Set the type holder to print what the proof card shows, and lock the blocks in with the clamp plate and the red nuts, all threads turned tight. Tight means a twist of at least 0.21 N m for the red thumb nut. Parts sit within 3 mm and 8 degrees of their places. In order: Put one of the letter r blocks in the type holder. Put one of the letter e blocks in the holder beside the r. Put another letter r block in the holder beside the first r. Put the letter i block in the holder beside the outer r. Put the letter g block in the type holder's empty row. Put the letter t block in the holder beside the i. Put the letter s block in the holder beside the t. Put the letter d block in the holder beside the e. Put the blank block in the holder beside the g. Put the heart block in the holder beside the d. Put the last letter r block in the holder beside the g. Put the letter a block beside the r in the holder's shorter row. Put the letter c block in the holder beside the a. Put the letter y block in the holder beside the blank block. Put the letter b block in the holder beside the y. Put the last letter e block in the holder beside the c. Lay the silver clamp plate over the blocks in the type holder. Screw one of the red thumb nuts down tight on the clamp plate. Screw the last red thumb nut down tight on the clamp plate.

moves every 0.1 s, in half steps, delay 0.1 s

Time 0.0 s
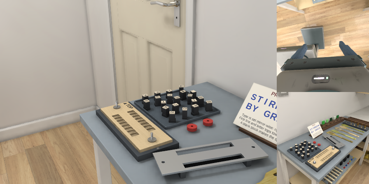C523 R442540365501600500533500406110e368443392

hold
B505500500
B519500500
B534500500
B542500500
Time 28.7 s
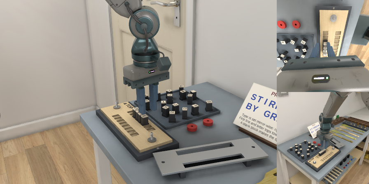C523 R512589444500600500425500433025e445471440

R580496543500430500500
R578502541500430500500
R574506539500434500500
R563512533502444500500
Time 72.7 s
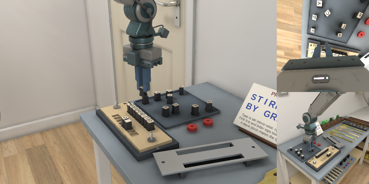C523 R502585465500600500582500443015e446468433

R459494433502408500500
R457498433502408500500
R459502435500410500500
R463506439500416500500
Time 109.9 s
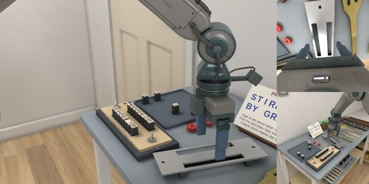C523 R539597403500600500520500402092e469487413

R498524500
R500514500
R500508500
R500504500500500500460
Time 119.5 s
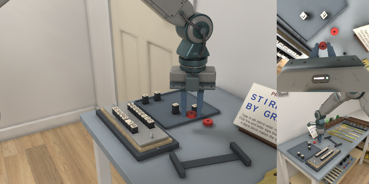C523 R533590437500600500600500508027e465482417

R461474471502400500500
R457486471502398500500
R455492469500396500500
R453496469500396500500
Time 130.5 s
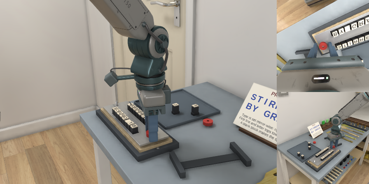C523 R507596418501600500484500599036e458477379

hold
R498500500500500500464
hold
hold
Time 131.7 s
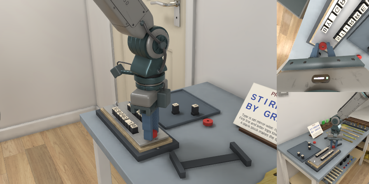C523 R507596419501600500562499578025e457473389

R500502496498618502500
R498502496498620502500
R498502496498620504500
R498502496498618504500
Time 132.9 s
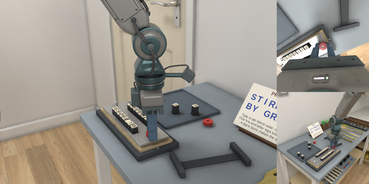C523 R508596419501600500471501404025e453469417

R496504496500620502500
R496504496498620502500
R496504496498618502500
R496504496500618502500
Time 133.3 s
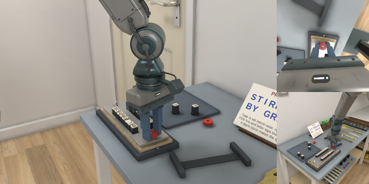C523 R507596419501600500413501451025e452470427

R498504496500618502500
R498502496498618502500
R499502494498620502500
R499502494498620502500
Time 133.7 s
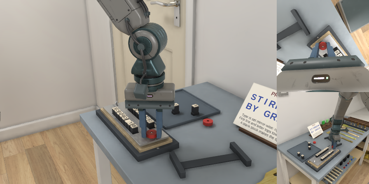C523 R507596419501600501407501537025e450473436

R501502494498618502500
R501502494498618502500
R501502494498620500500
R501502494498616500500
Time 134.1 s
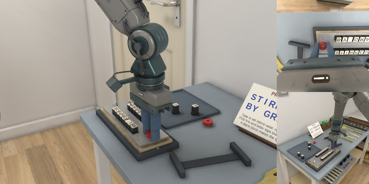C523 R507596419500600501469500595025e449478446

R501502492498598500500
R501502492498576500500
R501502492498544500500
R501502492498516500500
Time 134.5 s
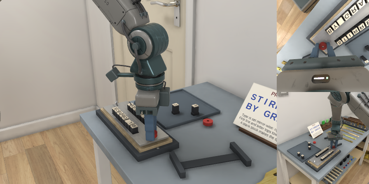C523 R507596420500600501526499597025e448482452

hold
hold
R501502492498500502511
hold
hold
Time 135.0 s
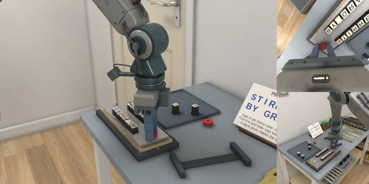C523 R507596419500600500527500596036e448482452

R500502500500498500500
R500500500500482500500
R500500502500456500500
R498500502500426500500
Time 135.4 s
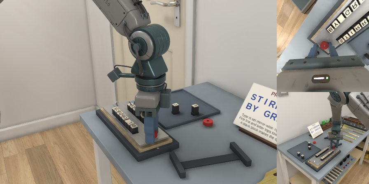C523 R507597418500600500512500599036e449481451

R498500502500402500500
R500500500500388500500
R500500500502382502500
R500500500502382502500
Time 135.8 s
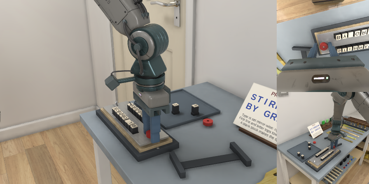C523 R507597419500600500447500585036e450476442

R500500498502384500500
R500500498502384500500
R500500500502384500500
R500500500500384500500
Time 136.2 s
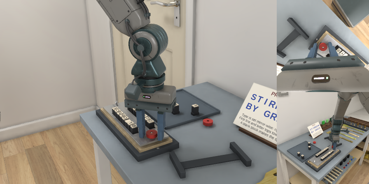C523 R507597418500600500401500513036e451472432

R500498500500382500500
R500500502502382500500
R500500500502384502500
R500500500500384500500
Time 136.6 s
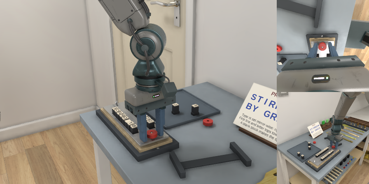C523 R507597419500600500426500432036e453470423

R500500502500384500500
R498500500502384500500
R500500500502382500500
R500500500502382500500
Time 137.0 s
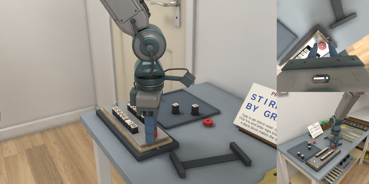C523 R507597418500600500504500400036e454469413

R500500502500384500500
R500500500500384500500
R500500500502384500500
R500498500502384500500
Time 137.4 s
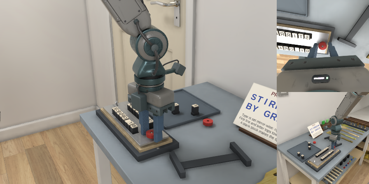C523 R507597419500600500579500439036e455470404

R500498500502384500500
R498500502502384500500
R500502500502384500500
R500500500500382498500
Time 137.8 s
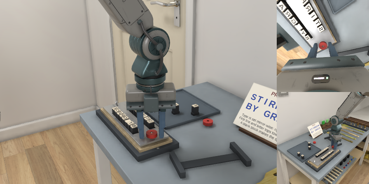C523 R507597418499600500595501532036e457472394

R500498500502382498500
R498500502502384500500
R500500500502384500500
R500500502502384498500
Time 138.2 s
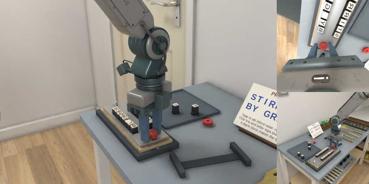C523 R507597418500600500546500589036e458475385

R500500500502384498500
R500500500500394498500
R502500500500412498500
R500500500502440500500
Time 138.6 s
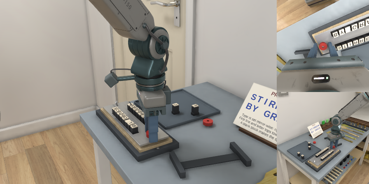C523 R507597418500600500468500595036e459479377

R500500500502472500500
R500500500500494500500
hold
hold
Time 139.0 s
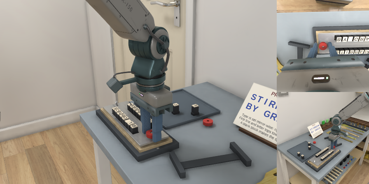C523 R507597418500600500450500587036e459480375

R500500500500500500464
hold
hold
hold
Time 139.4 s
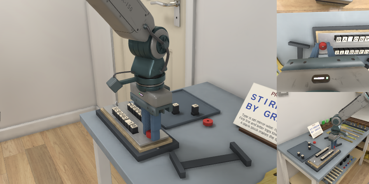C523 R507597418500600500450500587025e459480375

R500500500500516500500
R500500500500544500500
R500500500500574500500
R500500500498598502500
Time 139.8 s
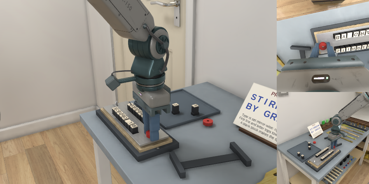C523 R507597419500600500478500598025e458478378

R500500498498612502500
R500500498498618502500
R500502498498618502500
R500502498498616502500
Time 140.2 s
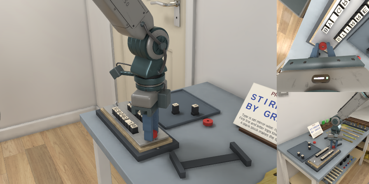C523 R507597419501600501559499581025e457473388

R498502498498616504500
R498502496498618504500
R498502496498618504500
R498502496498618504500
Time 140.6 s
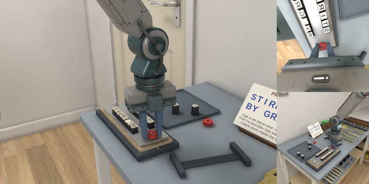C523 R507597419501600501600498507025e456470397

R498502496498618504500
R496502496498616504500
R496502496498616504500
R496502496500618504500
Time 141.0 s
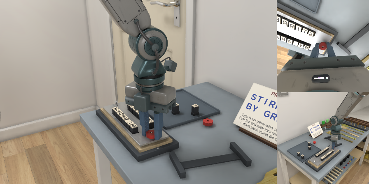C523 R508597419502600500569499428025e454469407

R496502496500618504500
R496502496500616504500
R496502496500616504500
R496502496500618504500
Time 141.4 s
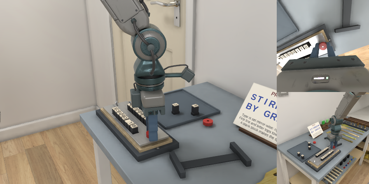C523 R508597419501600500479500402025e453469416

R496502496500618502500
R496502496498618502500
R496502496498618502500
R496502496498616502500
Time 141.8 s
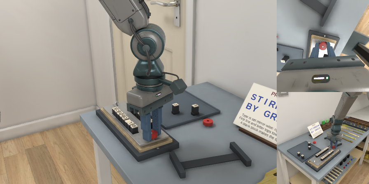C523 R507597419501600500417501445025e452470426

R498502496498616502500
R499502494498618502500
R499502494498618502500
R499502494498616502500
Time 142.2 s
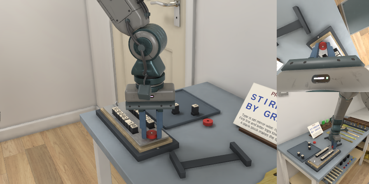C523 R507597419501600500404501528025e451473436

R499502494498616502500
R501502494498618502500
R501502494498618502500
R501502494498618500500
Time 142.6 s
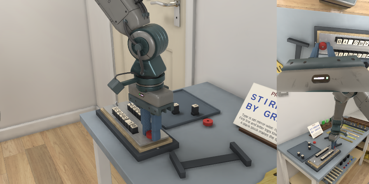C523 R507597419500600500460500591025e449478445

R501502494498606500500
R501502492498588500500
R501502492498560500500
R501502492498528500500
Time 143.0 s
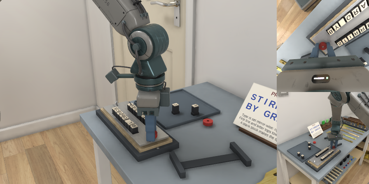C523 R507597420500600501525499597025e448482452

hold
hold
R501502492498500500511
hold
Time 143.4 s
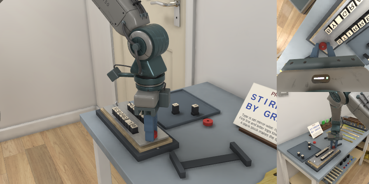C523 R507597420500600501527499596025e448482453

hold
hold
R498500502500494500500
R500500502500468502500
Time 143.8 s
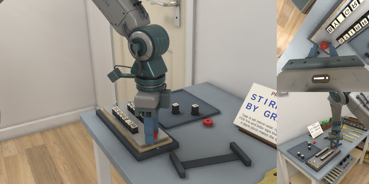C523 R507597418500600500523500597036e449482452

R500500502500440502500
R500500500500412500500
R498500500502392500500
R500500500502382502500
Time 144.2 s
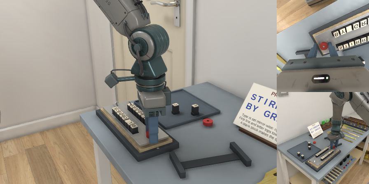C523 R507597419500600500455500590036e449478446

R500500500500380502500
R500500500502382500500
R500500498502382500500
R500500498502382500500
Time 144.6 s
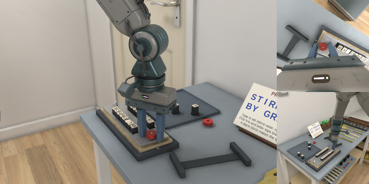C523 R507597418500600500405500533036e451474436

R500500502502382500500
R498498502502382500500
R500498500500382500500
R500500500500380500500
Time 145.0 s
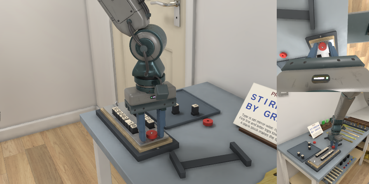C523 R507597419500600500421500438036e452471426

R500500500502380500500
R498500500502382502500
R500500500500382502500
R500500502500382500500
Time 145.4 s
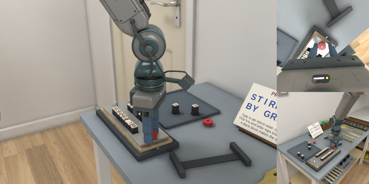C523 R507597419500600500487500401036e454470417

R500498500502382500500
R500498500502382500500
R500500500502382500500
R500500502502382500500
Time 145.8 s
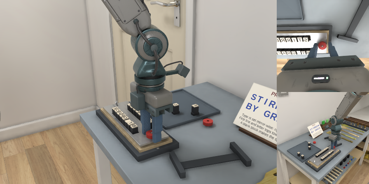C523 R507597419500600500569500427036e455469407

R500500500502382500500
R500500500502382500500
R500500500502382498500
R500500500502382498500
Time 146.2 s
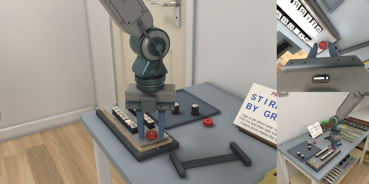C523 R507597418500600500600500507036e456471397

R498500500500382500500
R500498502500382500500
R500498502502384498500
R500500500502402498500
